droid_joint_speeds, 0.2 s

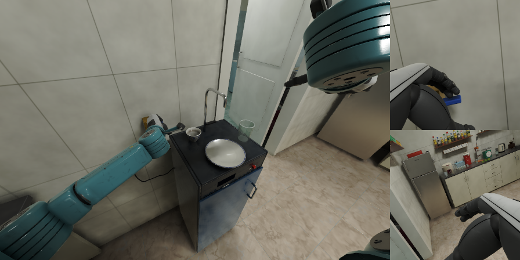R joints 22 141 19 143 -89 105 12, 352 -428 320, 72 -46 -51, -54 -84 0, 96, tips 15 -12 123, 21 106 124, 4 106 125. L joints 74 0 -70 79 -6 -68 106, 672 -94 85, 57 -45 -69, -82 -38 -43, 60, tips 15 -11 124, 22 -83 126, 6 -88 126. Torso joints 247. Camera 172 -33 417, 75 -31 -59, -39 -92 0

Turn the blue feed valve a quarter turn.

[0.00, 0.00, 0.00, 0.00, 0.00, 0.00, 0.00, 0.00, 0.000, 0.000, 0.000, 0.000, 0.000, 0.000, 0.000, 0.000, 0.000, -0.05, 0.00, -0.01, -0.02, -0.05, 0.03, 0.03, 0.54, 0.000, 0.000, 0.000, 0.000, 0.000, 0.000, -0.003, 0.015, -0.005, 0.000]
